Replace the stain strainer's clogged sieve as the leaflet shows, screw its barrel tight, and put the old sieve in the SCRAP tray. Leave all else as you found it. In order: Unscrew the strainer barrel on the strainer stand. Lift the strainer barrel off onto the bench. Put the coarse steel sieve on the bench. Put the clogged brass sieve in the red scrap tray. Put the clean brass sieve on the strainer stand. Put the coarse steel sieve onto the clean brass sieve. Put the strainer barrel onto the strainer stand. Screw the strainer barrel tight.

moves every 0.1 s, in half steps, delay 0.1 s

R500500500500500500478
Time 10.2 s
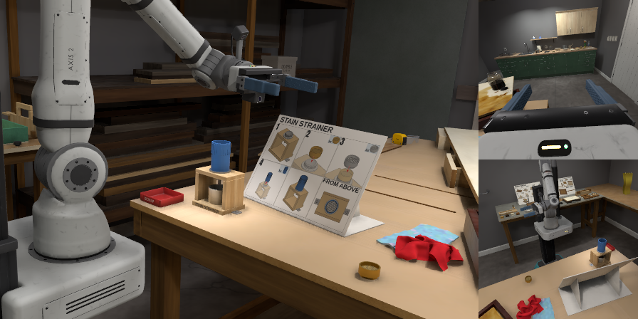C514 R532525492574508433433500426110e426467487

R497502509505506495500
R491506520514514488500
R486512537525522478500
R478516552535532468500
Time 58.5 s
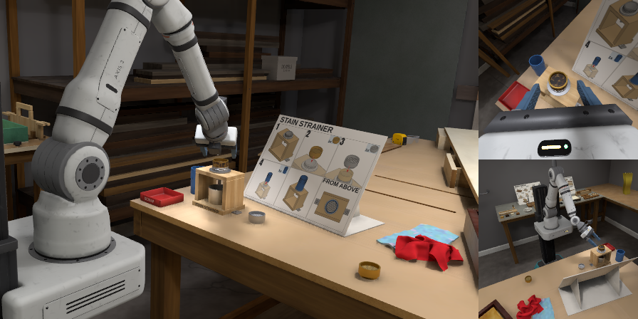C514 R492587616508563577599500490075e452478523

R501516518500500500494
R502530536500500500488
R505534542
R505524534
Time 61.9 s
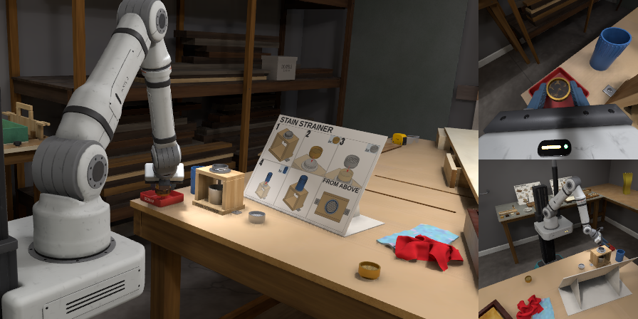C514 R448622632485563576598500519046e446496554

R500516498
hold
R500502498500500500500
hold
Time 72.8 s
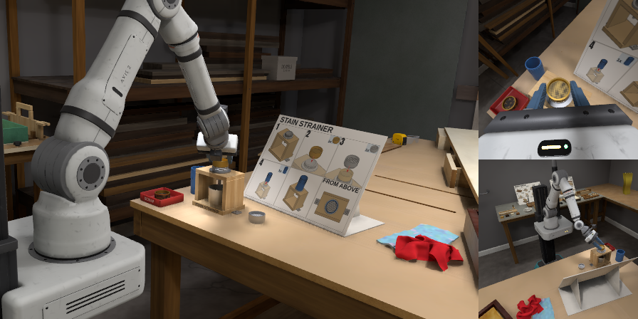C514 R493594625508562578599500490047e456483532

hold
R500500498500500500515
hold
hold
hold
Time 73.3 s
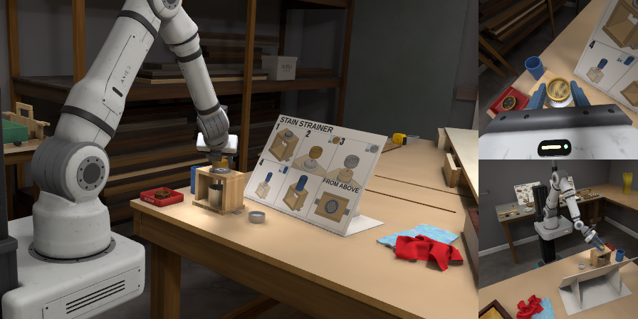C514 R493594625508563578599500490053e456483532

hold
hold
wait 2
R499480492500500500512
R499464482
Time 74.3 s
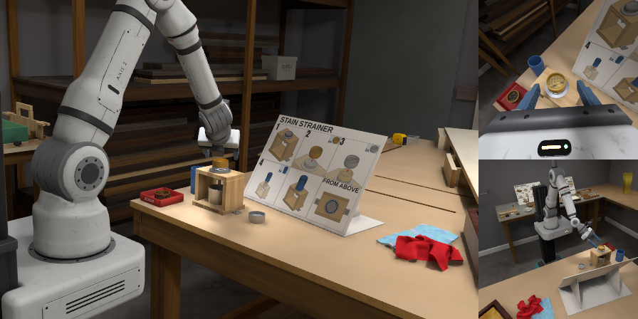C514 R494589616506562578600501492074e455480525

R544548412498496502500
R553560412
R562568421
R568570432498504498500
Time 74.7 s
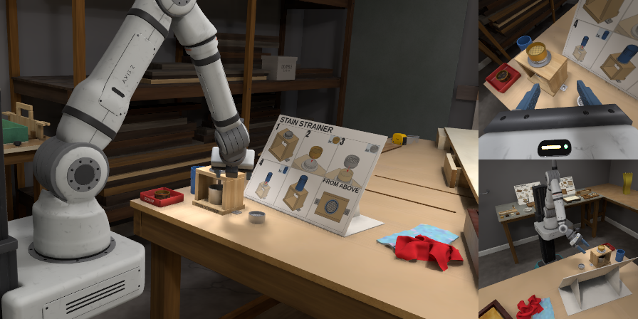C514 R505601597503562578600502494074e465482521

R566568447497506496500
R556562460497506496500
R542548481500506498500
R524536500
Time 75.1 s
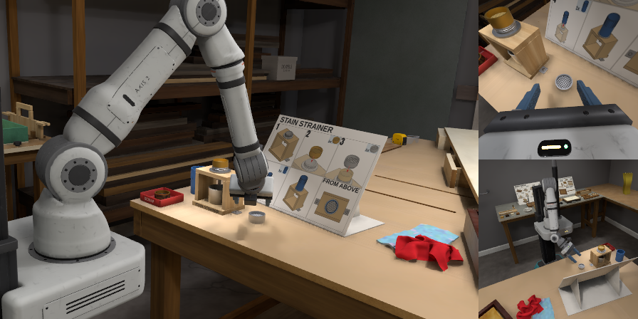C514 R518615587507563577600500491074e480491521

R509520507
hold
hold
hold
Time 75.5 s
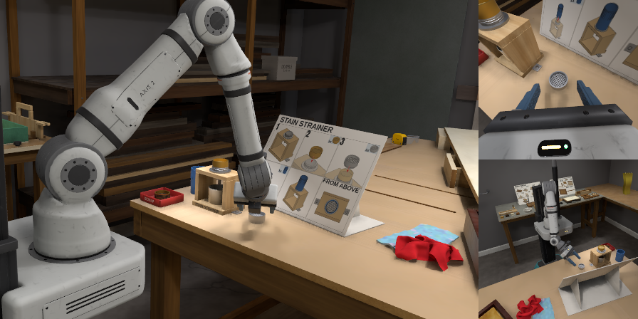C514 R520618588508563577599500490074e485495523

R500500500
R502508510500500500494
R504522528
R504532540500500500488
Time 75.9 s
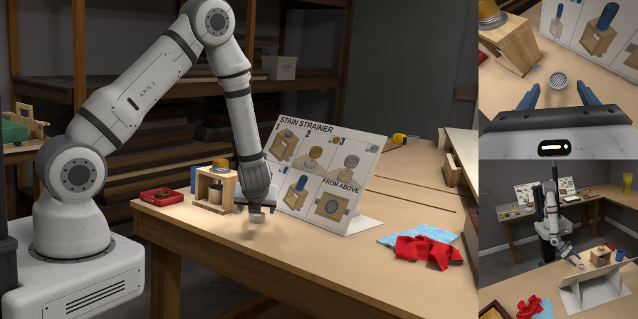C514 R520620589508563577599500490071e485496524

R504530540
R502520526
R502508510
hold
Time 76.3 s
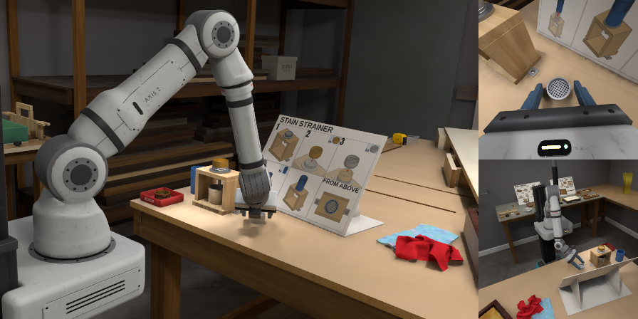C514 R521625596508563577599500490062e487502530

hold
R500500500500500500460
R500500500500500500460
R500500500500500500460
R500500500500500500460
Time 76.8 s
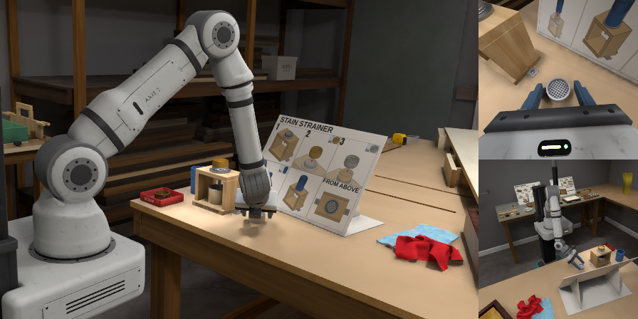C514 R521625596508563577599500490060e487502530

R500500500500500500460
R500500500500500500490
R500500500500500500490
R500500500500500500490
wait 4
R498478500500502500500
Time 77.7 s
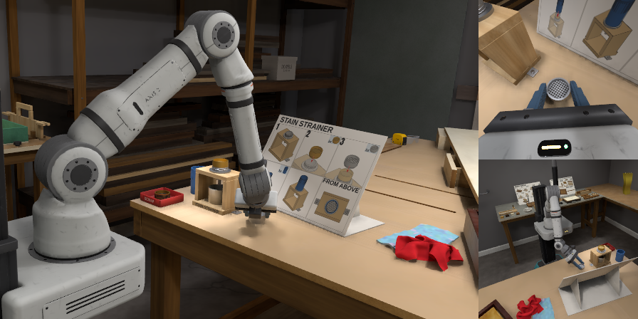C514 R521625596508563577599500490047e488502530

R495454505
R488428514500502500500
R482412525500504500500
R473402533500504500500
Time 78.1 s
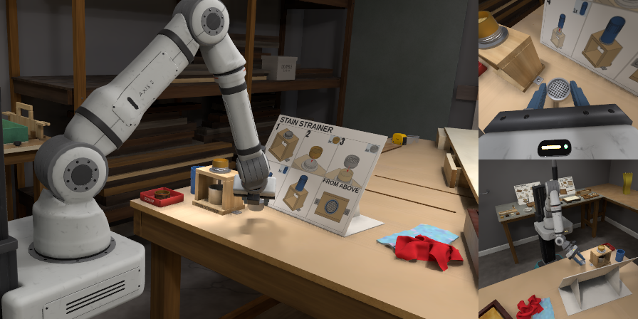C514 R520614598510563577599500488047e482495528

R466398538500504500500
R459404545500504500500
R452416552
R439434561
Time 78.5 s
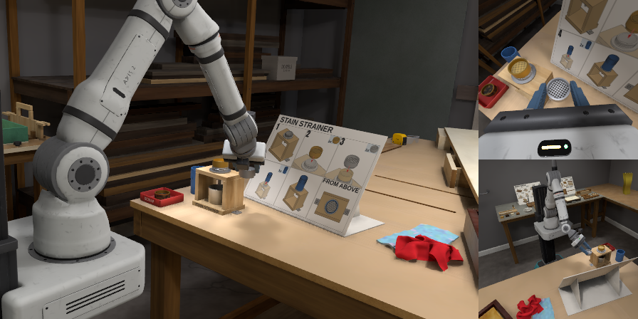C514 R511593608512563576599500485047e465483523

R431450564502498500500
R433472561502494500500
R440494554500492500500
R459512537500494502500
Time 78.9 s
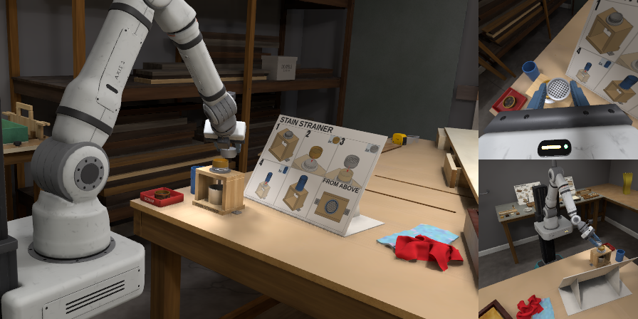C514 R497584621510563577599499487047e454479524

R479522520
R493514507
R498504500500498500500
hold
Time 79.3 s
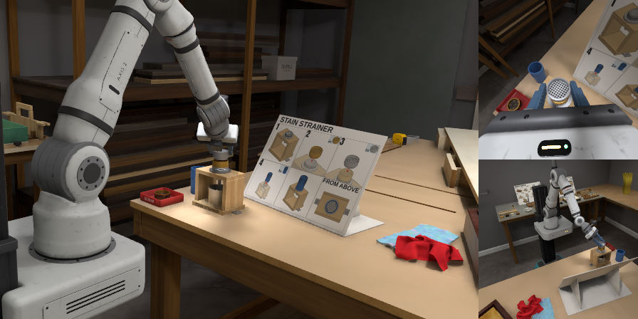C514 R493587625508563577599500489047e453480528

R500500500
hold
R500504500
R502506498
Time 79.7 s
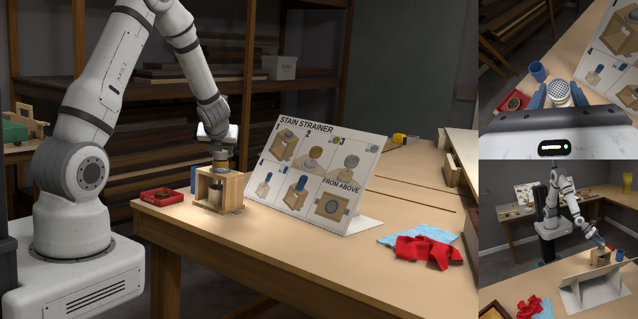C514 R493587625508563577599500490047e453480528

R502508500
R500508500
R498508500
R500508500
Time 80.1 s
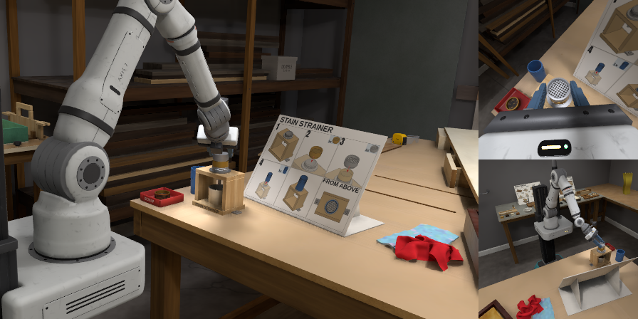C514 R493589625508563577599500490047e454481529

R500504500
hold
hold
R500502498500502500516
hold
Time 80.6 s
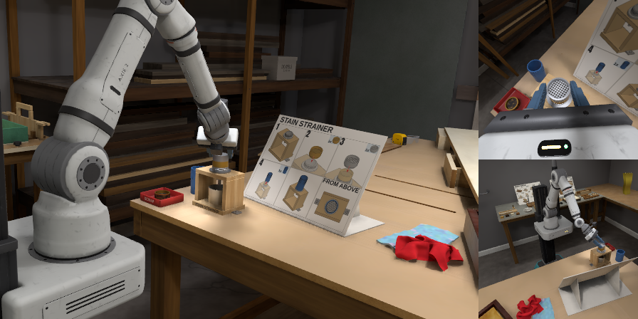C514 R493590625508563577599500490047e454482529

hold
hold
hold
hold
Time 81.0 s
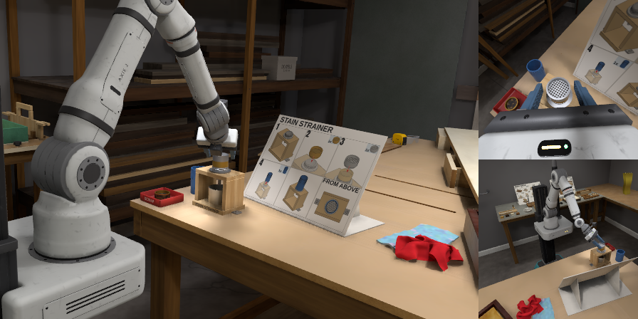C514 R493590625509563577599500489063e454482530

hold
hold
R499480494500498498526
R496464486499492496500
R492466491502476486500
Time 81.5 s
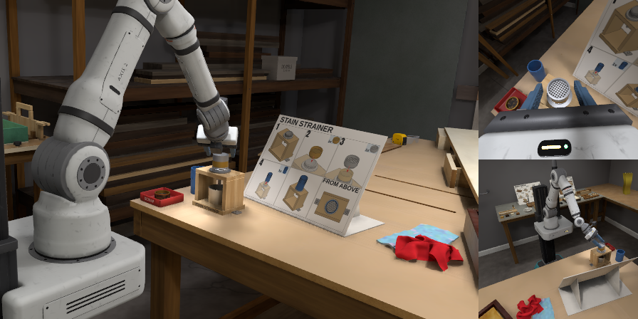C514 R493589624508563577599499490063e454481528

R490480502504460473500
R484486515506444465500
R475486520507434458500
R470486525509432456500
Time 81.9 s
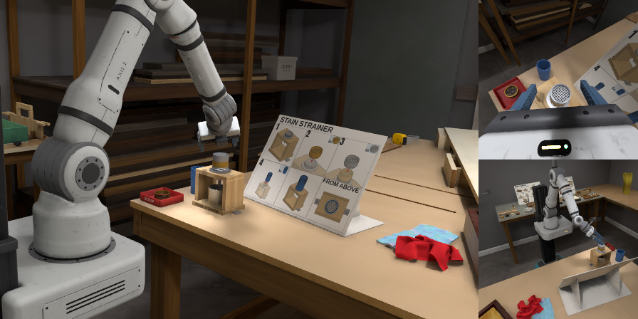C514 R490583625494560580594477524089e454480526

R468488529509432456500
R466490530511430458500
R466490530511430458500
R466494530513432457500
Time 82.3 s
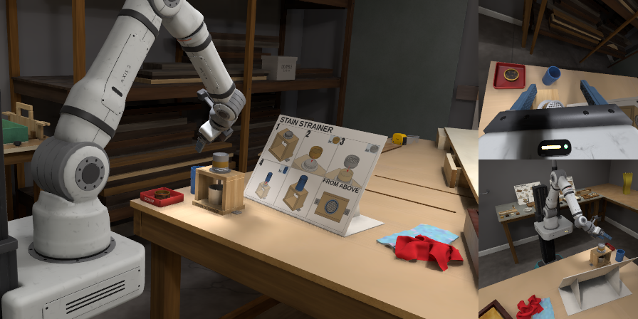C514 R482580631472559576558447562089e457483530

R466494528513432457500
R468496527515430457500
R470498527515430457500
R476502526516432459500
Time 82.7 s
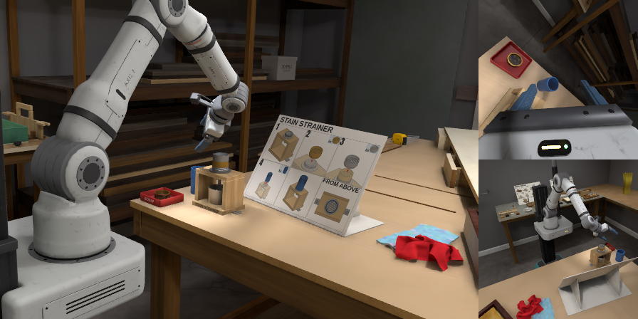C514 R476579637457563565507431572089e459487536

R479504524516432459500
R483510521516432459500
R487514518518430459500
R493520517518430461500
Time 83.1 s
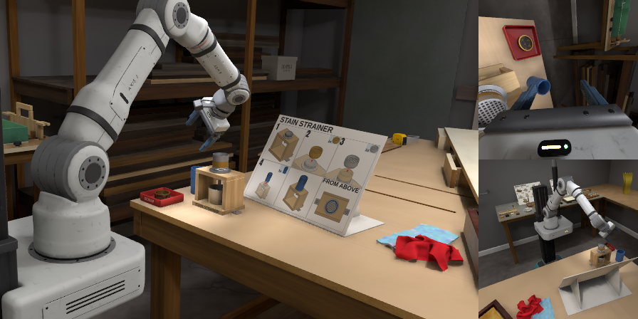C514 R471581642448572545445431547089e460493544

R497522517516430461500
R499524516516430463500
R501526518516430463500
R503526518516428463500
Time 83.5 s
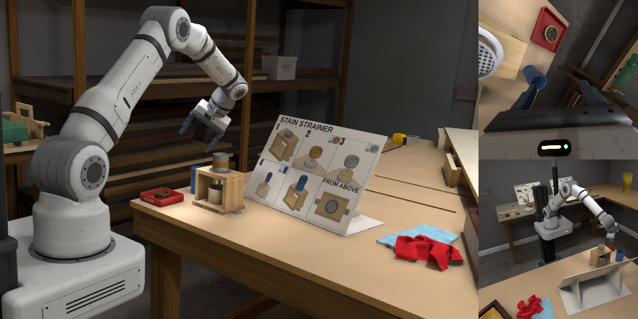C514 R470586646451582528414449498089e460500552

R503526518514428463500
R503526520514428463500
R505526519513428466500
R507526519511426466500
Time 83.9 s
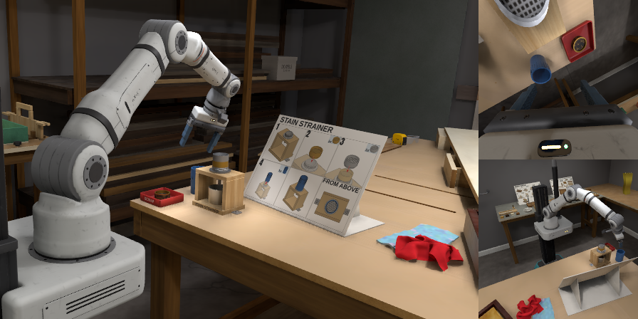C514 R471592650464592514419476446089e458507560

R509526521511426466500
R507524521507424468500
R509524521505424469500
R509524517503428471500
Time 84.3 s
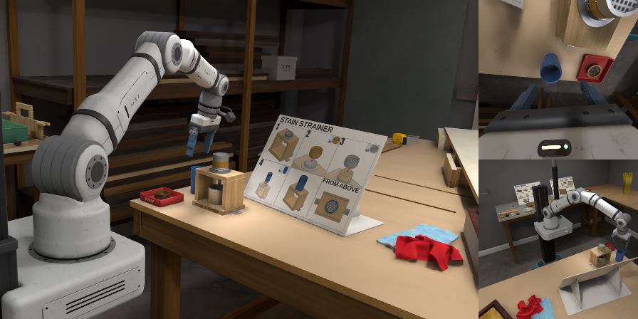C514 R473597654480598505453495412089e454514567

R508522513502436473500
R505518507499450480500
R503516504498466488500
R502508502499484494500
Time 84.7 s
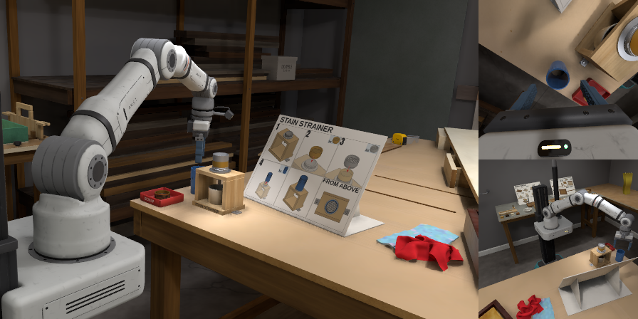C514 R474602657498600500503500400089e450518571

hold
hold
hold
R500516500500500500495
R500532500500500500489
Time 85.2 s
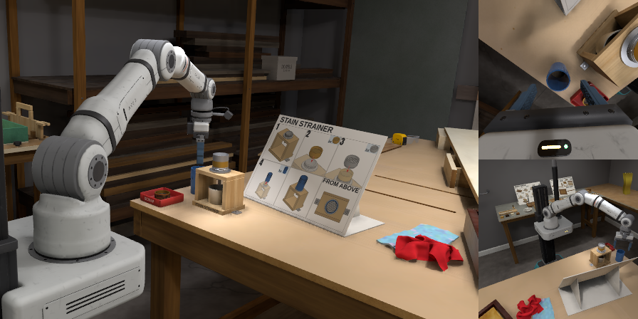C514 R475603657500600500507500400089e450519571

R500544500
R500548500500500500486
R500542498
R500528500
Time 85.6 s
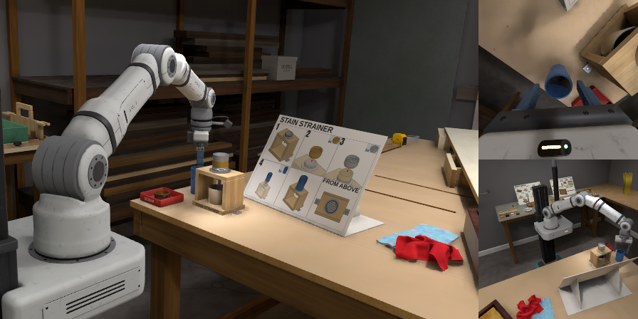C514 R475612658500600500507500400072e450523573

R500514500
hold
hold
R500498498500500500460
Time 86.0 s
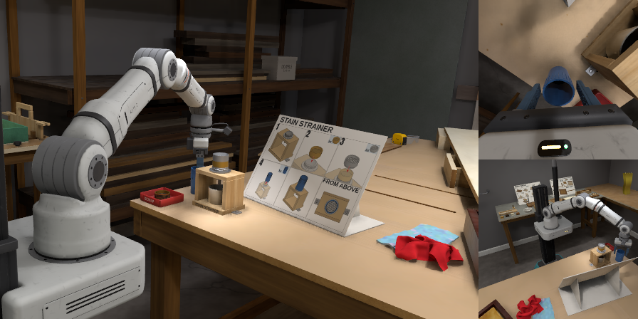C514 R475616658500600500507500400072e451524574

R500498500500500500460
R500498500500500500460
R498500500500500500460
R498500500500500500460
R500500500500500500490
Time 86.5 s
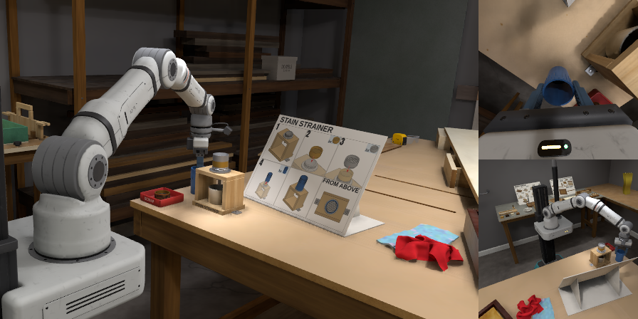C514 R475616658500600500507500400055e451524574

R500500500500500500490
R500500500500500500490
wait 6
R499476496500494500500
R501446492500486500500
R501414482500476500500
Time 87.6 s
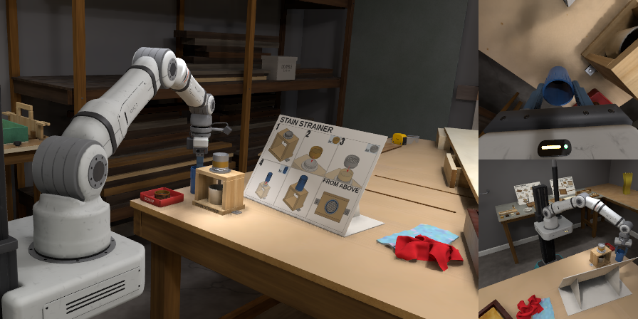C514 R475614657500600500509500400055e450523573

R500394474500468500500
R502384463500462500500
R509382454500460500500
R521388444500460500500
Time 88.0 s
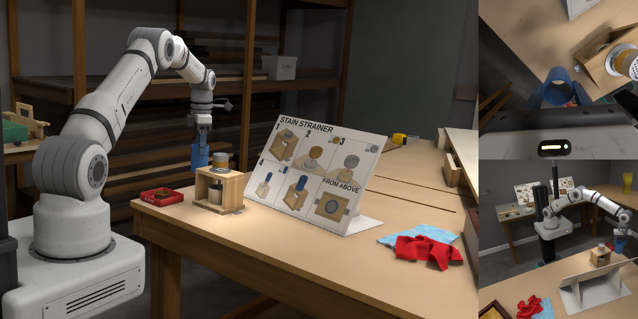C514 R475593652500600500531500405055e449510565

R534398434498460500500
R545420426498462500500
R550442423500464500500
R553472425500466500500
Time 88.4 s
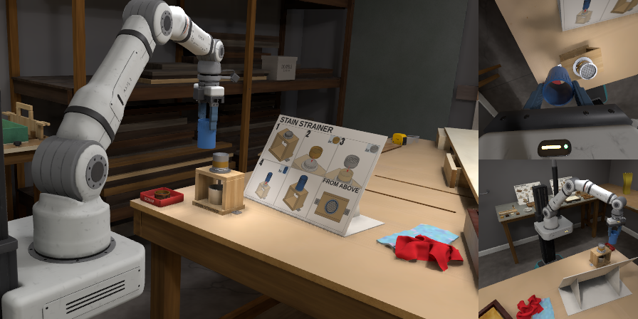C514 R482571638500600500558500419055e450495552

R550498433498468500500
R533520456498476500500
R515530479500484500500
R505520493500492498500
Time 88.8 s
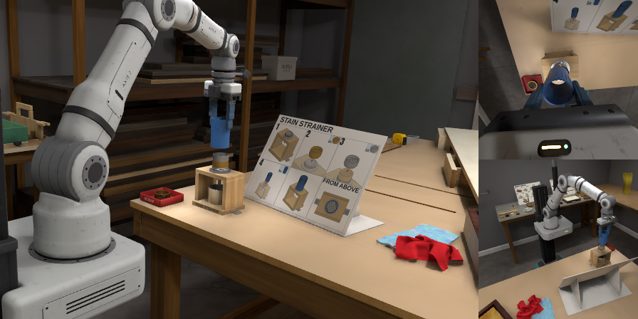C514 R492569625500600500575500434055e453489543

R502506498
hold
hold
hold
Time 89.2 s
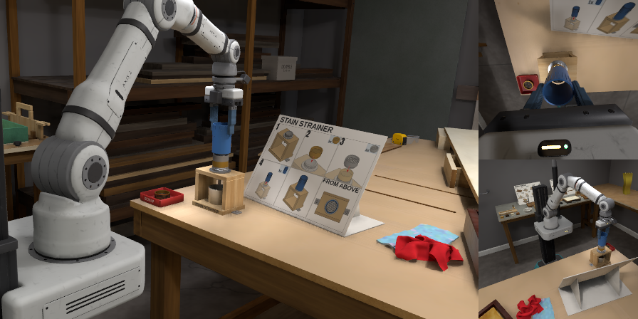C514 R493572624500600500578500437055e453489543

R498504500
R498508500
R500510500
R500510500
R500510500
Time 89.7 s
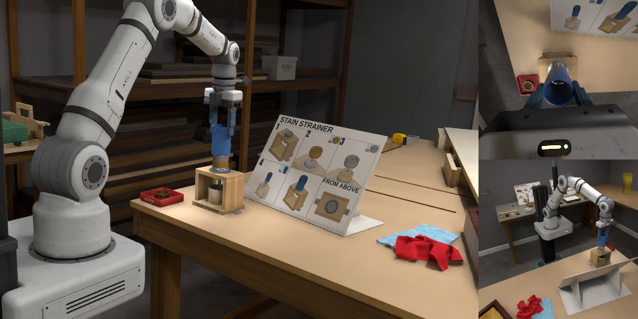C514 R493574624500600500577500437055e453489543

R500508500
R500508500
R500508500
R500510500
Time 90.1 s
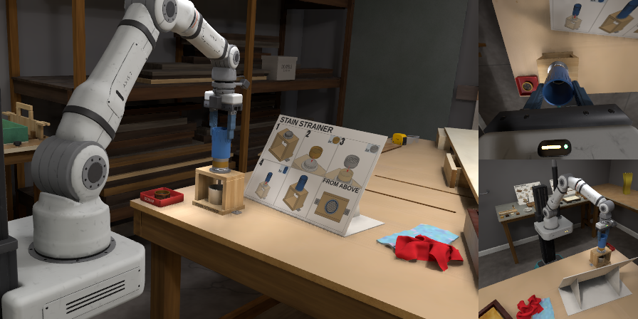C514 R493576624500600500577500437055e453490544

R500510500
R498510500
R498508498
R500508498
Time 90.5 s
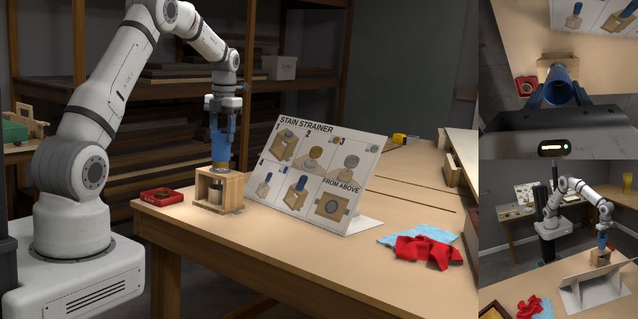C514 R493579624500600500577500437055e454490544

R500508500
R500510500
R500510500
R500510500
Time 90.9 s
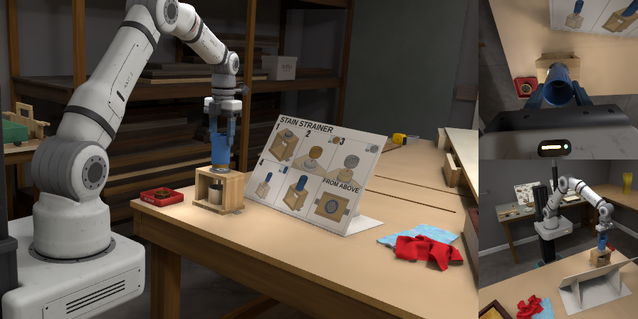C514 R493581624500600500577500437055e454491545

R500510500
R500510500
R500508498
R500504498
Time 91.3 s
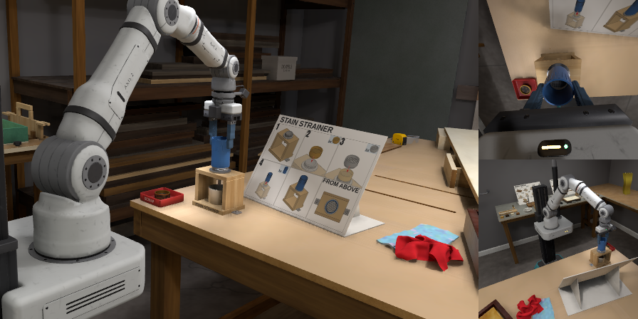C514 R493583624500600500577500437055e454491545

R498502500
hold
hold
R500502500500548500500
R500502500500596500500
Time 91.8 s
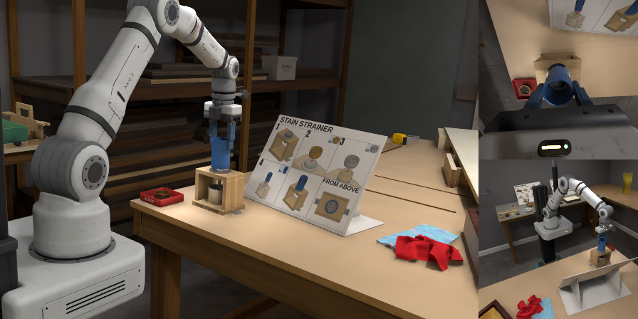C514 R493584624500600500575500433055e454491545

R500502500500612500500
R500502500500612500500
R500502500500614500500
R500502500500614500500
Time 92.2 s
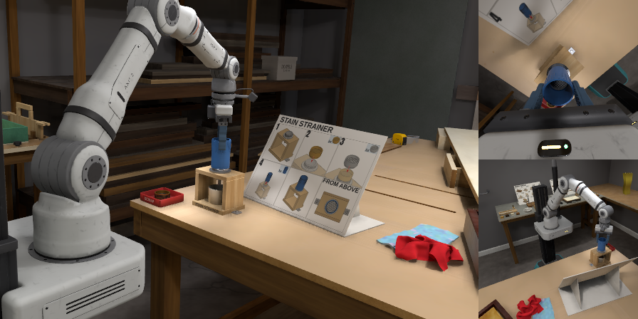C514 R493584624500600500500500400055e454492546

R500502500502614500500
R500502500502614500500
R500502500502612500500
R500502500502612500500
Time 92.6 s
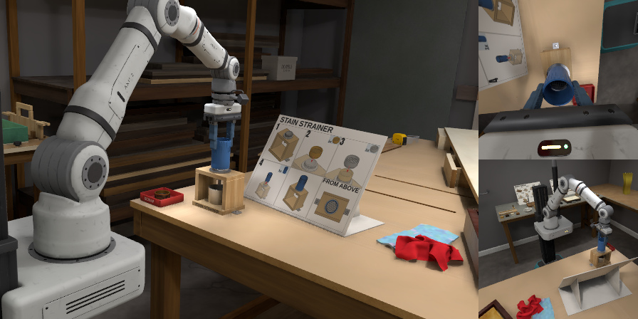C514 R493584624500600500424500435055e454492546

R500502500502614500500
R500502500500614500500
R500502500500614500500
R500502500500614500500
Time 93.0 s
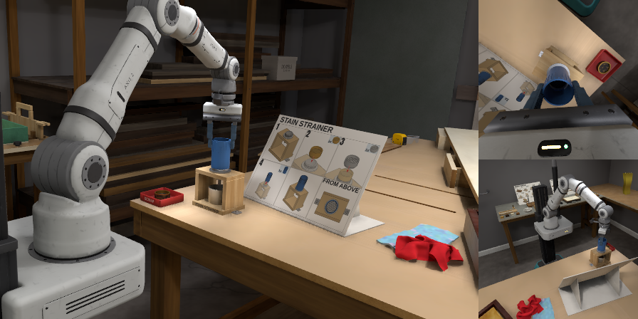C514 R493584624500600500401500515055e454491545

R500502500500612500500
R500502500500612500500
R500502500500614500500
R500502500500614500500
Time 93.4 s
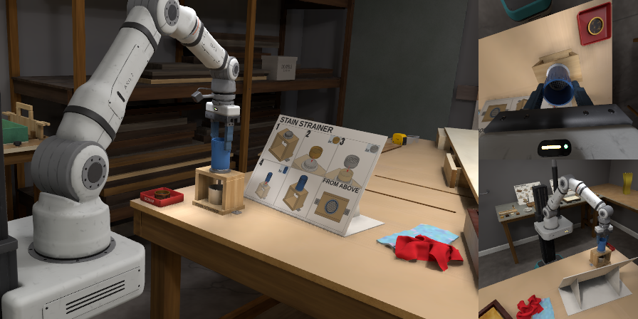C514 R492584624500600500447500585055e454491545

R500502500500614500500
R500502500500614500500
R500502500500612500500
R500502500500604500500
